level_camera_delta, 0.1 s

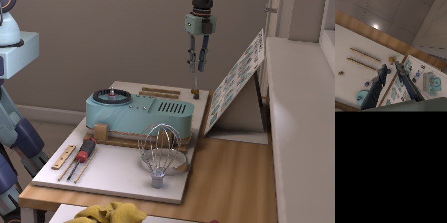R 137 527 1869, -1 100 0, 85 1 52, 29. Base. Camera 1366, 2 35 93, 100 -6 0

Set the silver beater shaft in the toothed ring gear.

R502519499 B500500500
